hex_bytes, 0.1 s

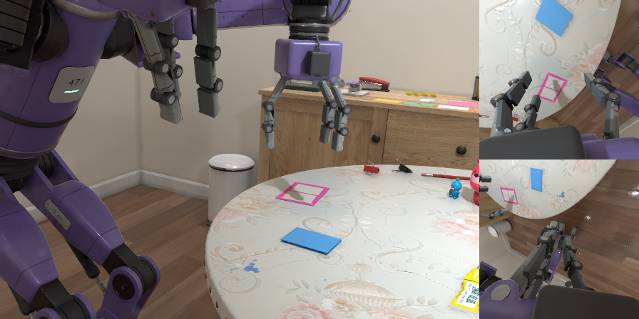R -61 72 487, 8 90 44, -55 40 -73, 18. L 110 179 772, 0 100 0, -98 0 -21, 96. Camera 1061, 1 27 96, 100 -3 0

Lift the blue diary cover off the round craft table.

82A7E27F48767CC80CDBA89381185C8088028E0400
